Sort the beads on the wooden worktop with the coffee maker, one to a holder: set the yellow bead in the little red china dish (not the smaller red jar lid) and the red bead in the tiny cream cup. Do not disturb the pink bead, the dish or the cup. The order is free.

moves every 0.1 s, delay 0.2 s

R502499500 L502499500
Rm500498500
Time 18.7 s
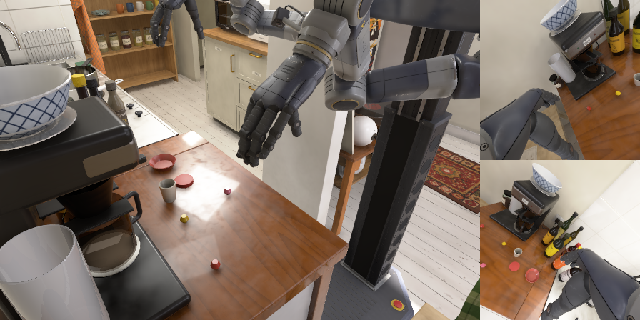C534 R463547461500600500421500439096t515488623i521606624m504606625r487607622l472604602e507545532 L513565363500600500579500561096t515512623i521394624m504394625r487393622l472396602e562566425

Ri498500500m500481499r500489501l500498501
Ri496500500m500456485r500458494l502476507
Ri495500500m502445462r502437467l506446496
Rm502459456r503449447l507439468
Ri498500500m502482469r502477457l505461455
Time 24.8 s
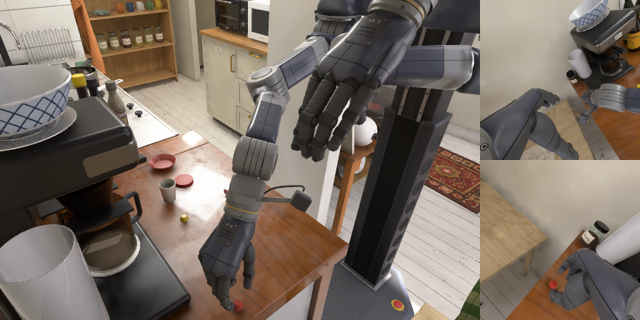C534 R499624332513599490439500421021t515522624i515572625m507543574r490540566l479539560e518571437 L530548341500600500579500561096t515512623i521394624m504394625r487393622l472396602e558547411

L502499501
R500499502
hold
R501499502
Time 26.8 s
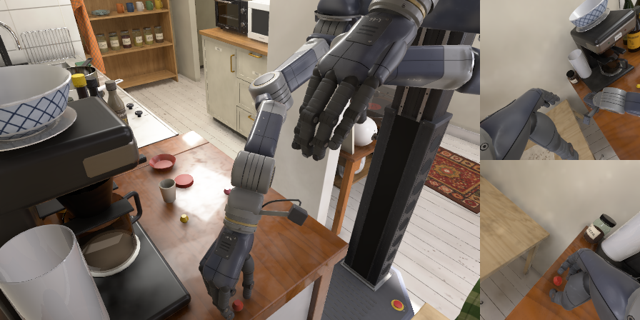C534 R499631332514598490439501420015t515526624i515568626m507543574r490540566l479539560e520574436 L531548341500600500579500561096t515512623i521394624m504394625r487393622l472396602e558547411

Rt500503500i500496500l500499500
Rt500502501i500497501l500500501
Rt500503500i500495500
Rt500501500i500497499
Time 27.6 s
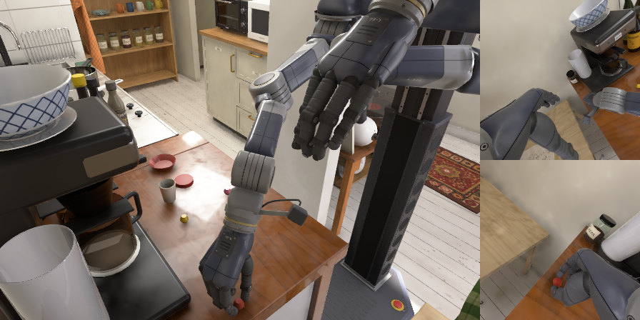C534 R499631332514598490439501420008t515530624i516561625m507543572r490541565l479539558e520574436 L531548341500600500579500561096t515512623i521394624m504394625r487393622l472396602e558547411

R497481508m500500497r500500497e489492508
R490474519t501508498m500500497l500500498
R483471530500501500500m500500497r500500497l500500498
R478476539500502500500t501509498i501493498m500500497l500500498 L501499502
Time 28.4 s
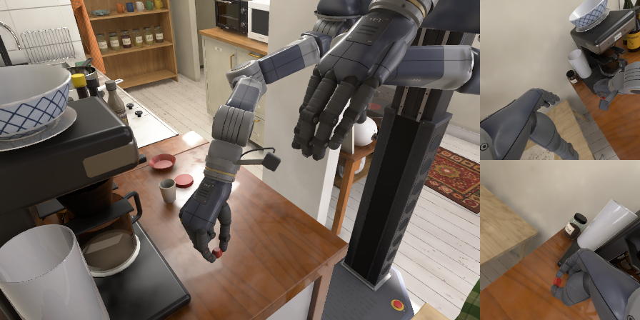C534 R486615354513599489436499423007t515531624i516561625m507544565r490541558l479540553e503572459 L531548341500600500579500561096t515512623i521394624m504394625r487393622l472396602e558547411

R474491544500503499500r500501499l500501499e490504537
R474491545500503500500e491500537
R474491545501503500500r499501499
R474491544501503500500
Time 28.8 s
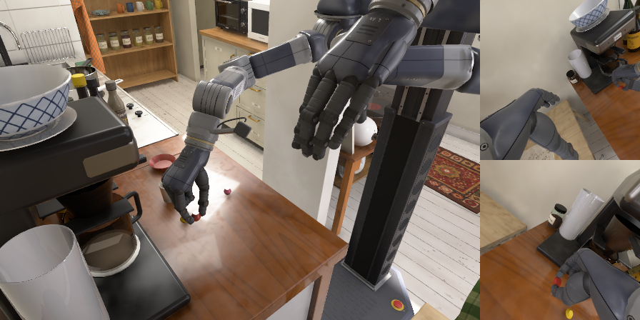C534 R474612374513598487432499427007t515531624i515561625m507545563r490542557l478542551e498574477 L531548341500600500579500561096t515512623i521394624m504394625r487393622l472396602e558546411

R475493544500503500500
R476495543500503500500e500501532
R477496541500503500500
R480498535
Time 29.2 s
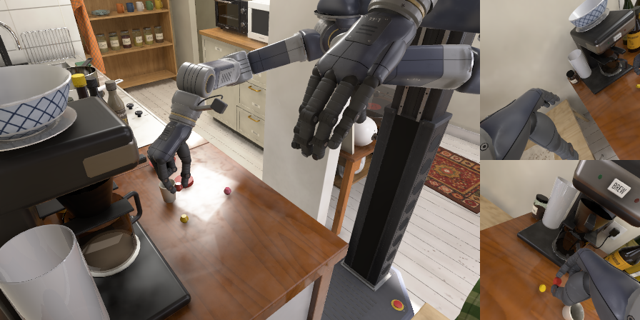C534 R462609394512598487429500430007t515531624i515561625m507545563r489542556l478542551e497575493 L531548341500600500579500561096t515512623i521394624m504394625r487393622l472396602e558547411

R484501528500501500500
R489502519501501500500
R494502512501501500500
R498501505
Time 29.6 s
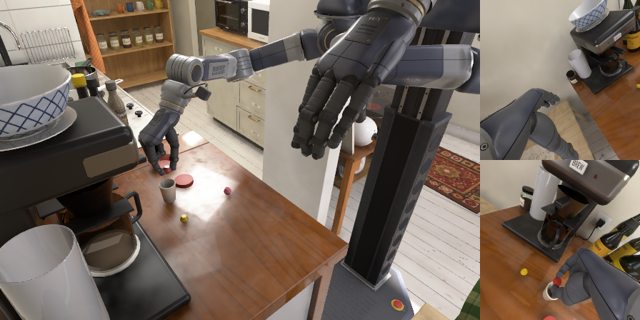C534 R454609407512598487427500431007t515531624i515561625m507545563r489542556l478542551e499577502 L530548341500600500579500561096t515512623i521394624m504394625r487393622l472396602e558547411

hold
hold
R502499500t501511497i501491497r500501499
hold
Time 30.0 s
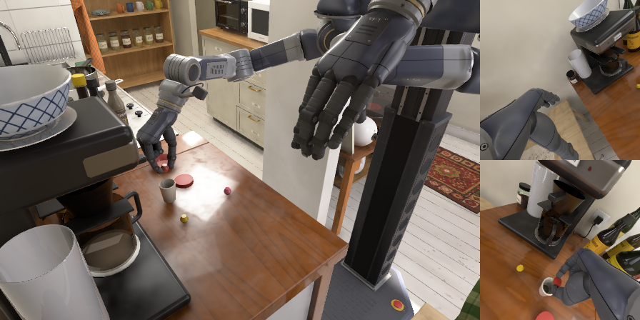C534 R454609408512598487427500432007t515531624i515561625m507545563r489542556l478542551e499577502 L530548341500600500579500561096t515512623i521394624m504394625r487393622l472396602e558547411

hold
R502499499
Ri502490497
hold
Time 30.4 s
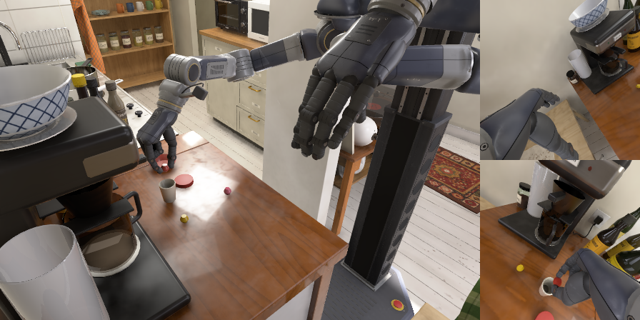C534 R454609408512598487427500432007t515531624i515561625m507545563r490543556l478542551e499577502 L530548341500600500579500561096t515512623i521394624m504394625r487393622l472396602e558547411

hold
R502506499
R503513498
R503515498e502505499
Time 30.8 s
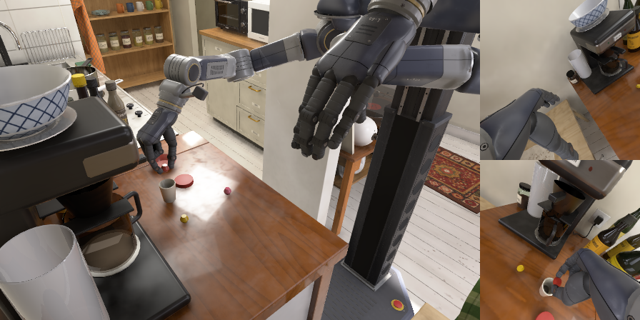C534 R454611408512598487427500432007t515531624i516561625m507545563r490543556l478542551e499578502 L531548341500600500579500561096t515512623i521394624m504394625r487393622l472396602e558547411

R502514499
R501511500500501500500
R501507500
hold
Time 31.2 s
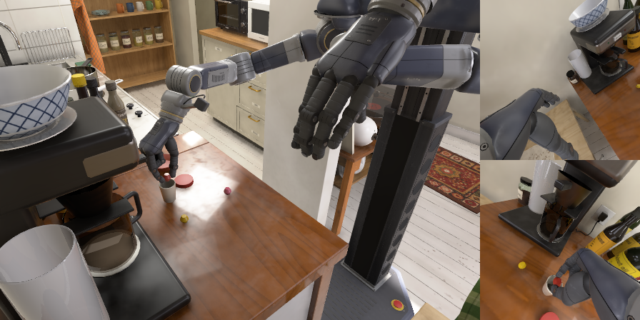C534 R454617407512598487427500432007t515531624i516561625m507545563r490543556l478542551e500580502 L530548341500600500579500561096t515512623i521394624m504394625r487393622l472396602e558547411

R502500500
Rt502512496
hold
Rt501509498i500492498
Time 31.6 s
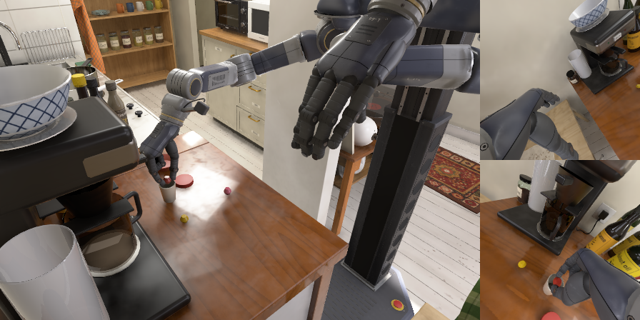C534 R454618407512598487426500432007t515531624i516561625m507545563r490543556l478542551e501581502 L530548341500600500579500561096t515512623i521394624m504394625r487393622l472396602e558547411

Rt500503499i500497499
R502498500t500499500i500501500
R502497500t500498500i501502500
R502496499t500497500i500503500
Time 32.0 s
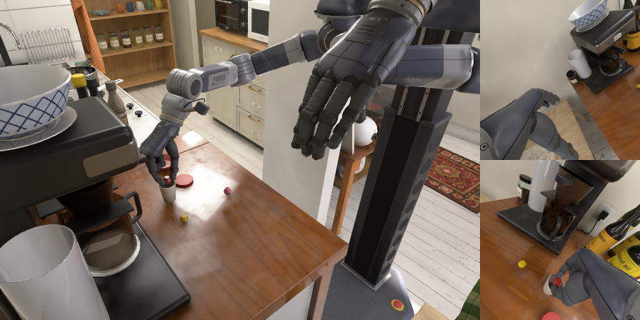C534 R454618407512598487426500432008t515530624i516562625m507545563r490543556l478542551e501581502 L530548341500600500579500561096t515512623i521394624m504394625r487393622l472396602e558547411

R503493497t500496500i500504500
R506490492501500501500t500493500i500508500m500500502r500498504l501498502
R513494482503500503500i500507500m500500506r500499503l501497503
R519501472505500505500i499505500m500500507r500498507l500498505
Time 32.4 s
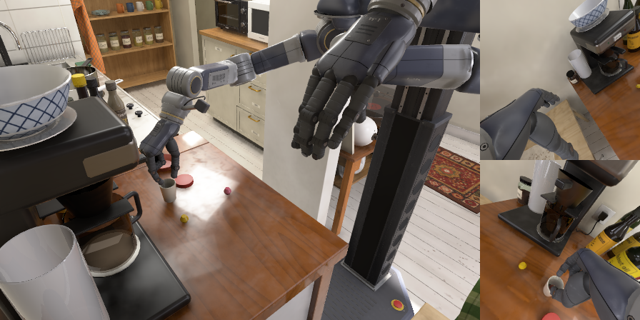C534 R455615406511599488426500432015t515525624i516567626m507545564r490542557l478541551e500579501 L530548341500600500579500561096t515512623i521394624m504394625r487393622l472396602e558547411

R522507469506500506500m500500506r500500504l500499504e495493473
R521509471506500506500m500499505r500500504e496493472
R517509475504500505500m500500502r500500502l501500502e498495474
R513508481503500503500m500500502r500500502l501500502e500499478
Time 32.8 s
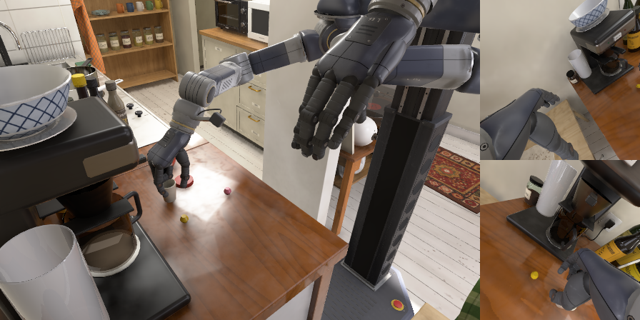C534 R463618393504600496426500432021t515522624i515572626m507544571r490541563l478539557e498577490 L531548341500600500579500561096t515512623i521394624m504394625r487393622l472396602e558547411

R510505487502500502500m500500502r500500502
R508503492501500501500l500500502
R504501496501500501500r500499501
R502500499r500499501
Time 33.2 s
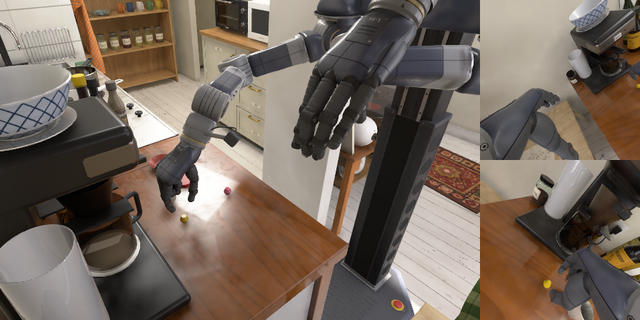C534 R467621387500600499426500432021t515522624i515572626m507544574r490541565l479539559e498576483 L531548341500600500579500561096t515512623i521394624m504394625r487393622l472396602e558547411

hold
hold
R502508501
R502516500
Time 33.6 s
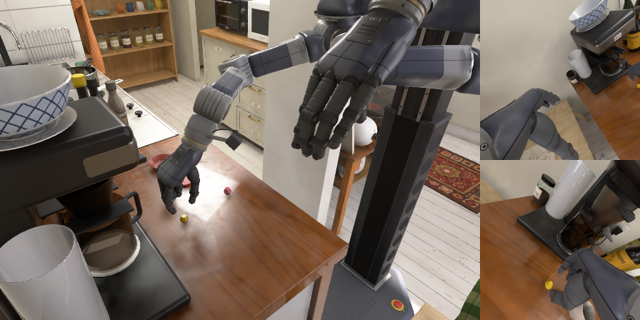C534 R467621386500600500426500432021t515522624i515572626m507544574r490540566l478539560e498576483 L531548341500600500579500561096t515512623i521394624m504394625r487393622l472396602e558547411

R501519500
R501518500500499500500
R501514501
R501509500
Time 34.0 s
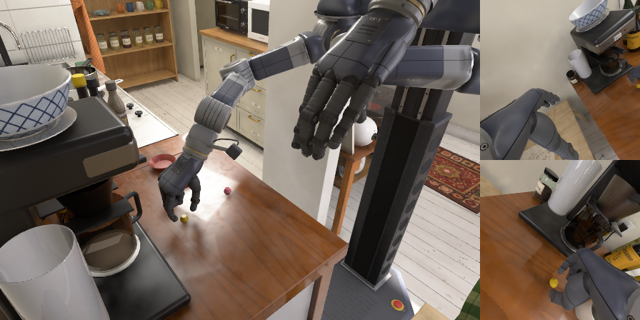C534 R467629386500600500427500432021t515522624i515572626m507544574r490540566l478539560e499580483 L531548341500600500579500561096t515512623i521394624m504394625r487393622l472396602e558547411

hold
R502500500
hold
hold
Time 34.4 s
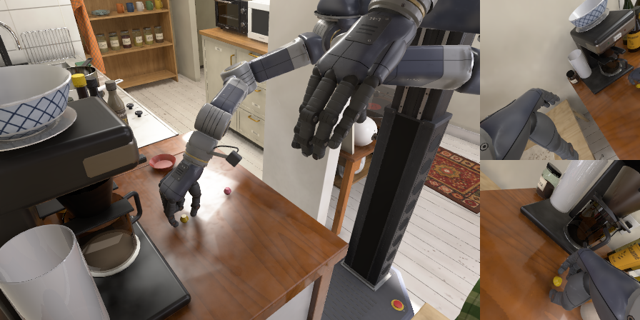C534 R467631387500600500427500432021t515522624i515572625m507544574r490540566l478539560e500582483 L531548341500600500579500561096t515512623i521394624m504394625r487393622l472396602e558547411

Rt500504500i500496500
Rt500512500i501488500
Rt500504499i501495499m500500499l501500499
Rt500508498i501490497m500500497r500500497l501501498
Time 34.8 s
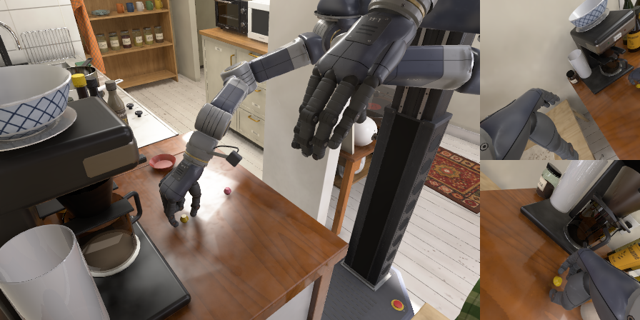C534 R467631386500600500427500432016t515526624i515569626m507544574r490540566l478539560e500582483 L531548341500600500579500561096t515512623i521394624m504394625r487393622l472396602e558547411

Rt501511497i502488496l501500497
Ri501489498m500500497r500500497l501500497
R501498500m500500497r500500497l501500497
R501491501t501508498i501494498m500500497r500500497e497492500
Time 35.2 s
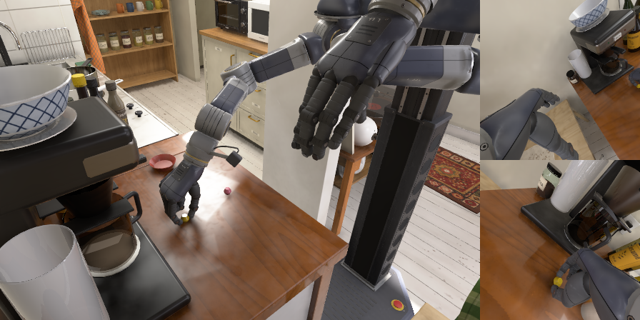C534 R467631387500600500427500432007t515531624i516562624m507544571r490540563l479539557e500582483 L531548341500600500579500561096t515512623i521394624m504394625r487393622l472396602e558547411

R500481503t500504499i500497499m500500497r500500497l500500498
R496470510500502500500t500503499i500498499m500500497r500501497l500501498
R493465519500503500500r500501498
R489467529500504500500r500502499l500501499
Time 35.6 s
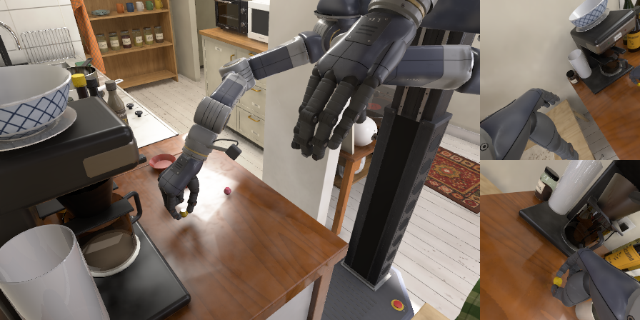C534 R466624388500600500426500433007t515531624i515562625m507544567r490540560l479539554e498578485 L530548341500600500579500561096t515512623i521394624m504394625r487393622l472396602e558547411

R486472536500505500500e497490527
R484480541500505499500e499492531
R482486544500505499500l500500501e502496532
R482491545500506500500e505500531
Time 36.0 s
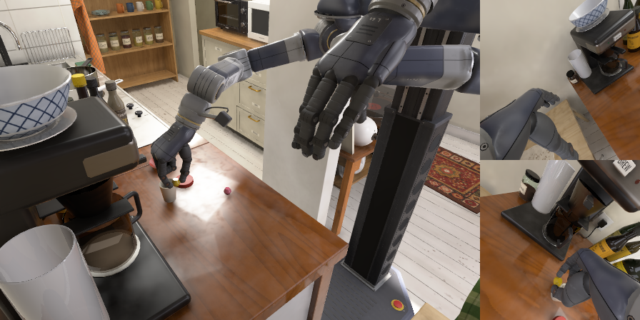C534 R460612404500600500422500438008t515531624i515563624m507544566r490542559l479540553e497574497 L531548341500600500579500561096t515512623i521394624m504394625r487393622l472396602e558547411

R482495545500506500500e507501530
R482500544501506500500e509504528
R482504544501506500500e510505526
R484510541500506500500e511506524
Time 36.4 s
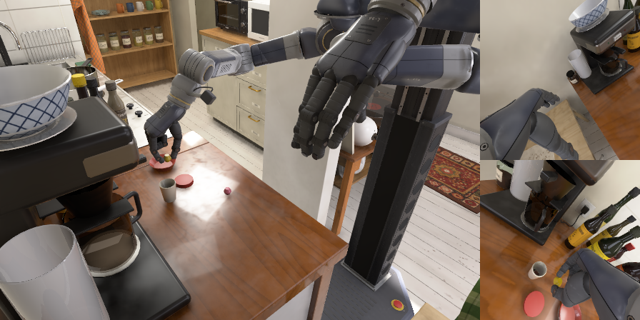C534 R451610424500600500416500446008t515531624i515563624m507544566r490542559l478540554e501574511 L531548341500600500579500561096t515512623i521394624m504394625r487393622l472396602e558546411

R486514537500505500500
R489516529500503500500
R492516521501503500500
R495512514
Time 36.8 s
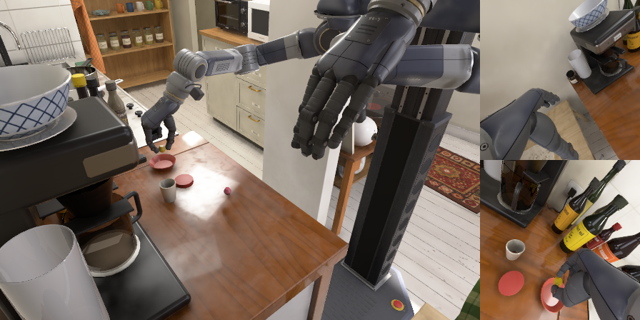C534 R444616440501600499412500452008t515531624i515563624m507544566r490542559l478540554e506578521 L530548341500600500579500561096t515512623i521394624m504394625r487393622l472396602e558547411

R498508508500501501500
R500504503
hold
R502499500
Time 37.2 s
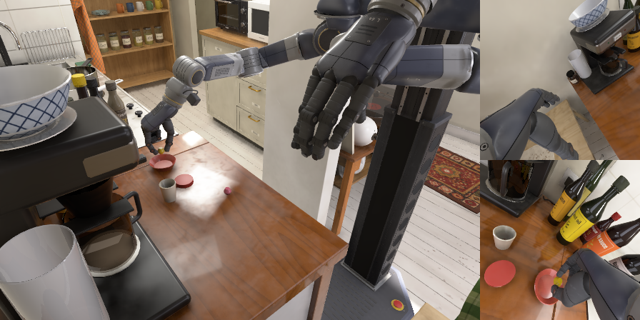C534 R442620445500600500411500454008t515531624i515563624m507544566r490542559l478540554e508581523 L530548341500600500579500561096t515512623i521394624m504394625r487393622l472396602e558547411

hold
R502500500
R501506500
R501513499
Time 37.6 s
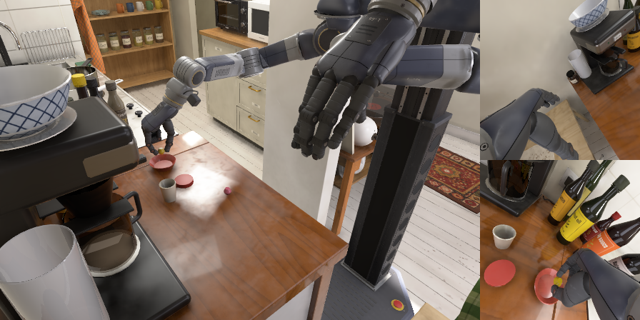C534 R442621445500600500411500454008t515531624i515563624m507544566r490542559l478540554e508581523 L530548341500600500579500561096t515512623i521394624m504394625r487393622l472396602e558547411

R502516499e501505498
R502516499
R501512500
R501508500
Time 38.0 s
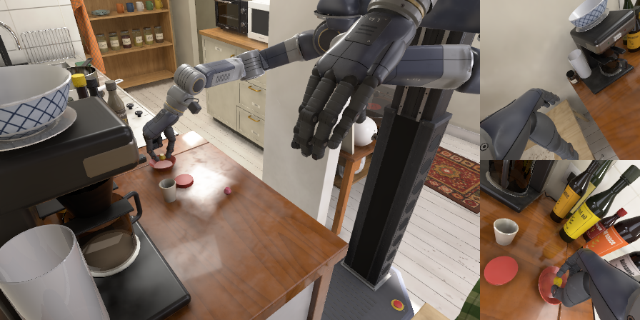C534 R442627444500600500411500454008t515531624i515563624m507544566r490542559l478540554e509584522 L530548341500600500579500561096t515512623i521394624m504394625r487393622l472396602e558547411

R502503500
hold
hold
Rt499502500i500498500
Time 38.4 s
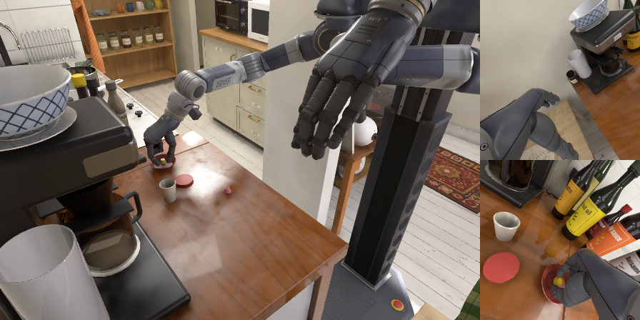C534 R442630444500600500411500454008t515531624i515563624m507544566r490542559l478540554e510585522 L530548341500600500579500561096t515512623i521394624m504394625r487393622l472396602e558547411

R501498500t499500500i500499500
R501497500t500498500i500501500
R501496499t501497500i500503500
R502490499
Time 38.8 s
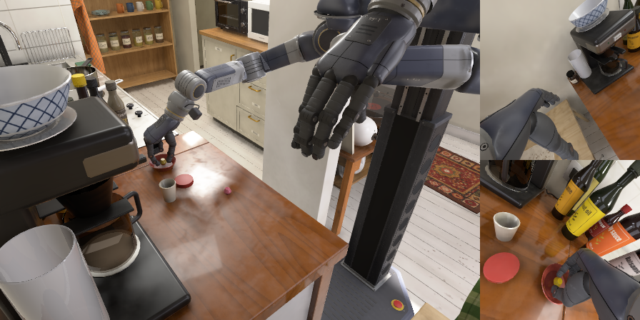C534 R442629445500600500411500454009t514529624i515563625m507544566r490542559l478540554e510585522 L530548341500600500579500561096t515512623i521394624m504394625r487393622l472396602e558547411

R502481499t500497500i500503500m500500502r500500502l500500502
R502468499i500502500r500498503
R503457497i500502500r500498504e489477499
R504453494t500499500m499500502r500499505l500500502e487473496
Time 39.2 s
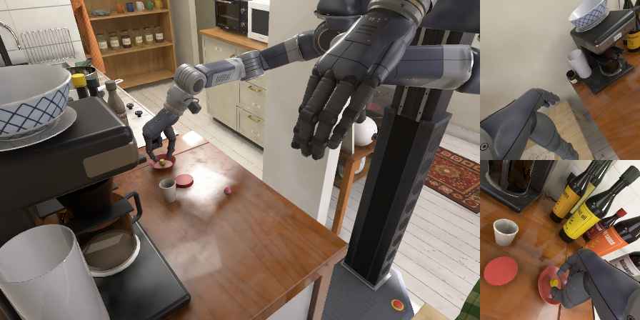C534 R442621444500600500411500454014t515526624i515567625m507544568r490541561l478540555e508581522 L530548341500600500579500561096t515512623i521394624m504394625r487393622l472396602e558547411

R504455492i500501501r500501503e487475493
R505463491m500500502r500500502l500500502
R506471490i500501500m500500502r500500501
R505483490m500500502l501499502
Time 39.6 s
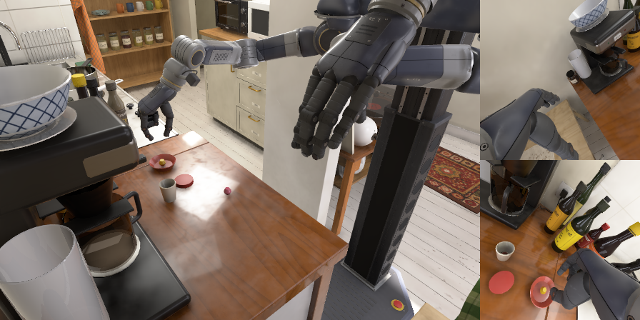C534 R444603441500600500411500454016t515525624i515569626m506544570r490541565l478540557e503571521 L531548341500600500579500561096t515512623i521394624m504394625r487393622l472396602e558547411

R505495492m500500502
R503499496m500500502
Rm500500502
Rm500500502
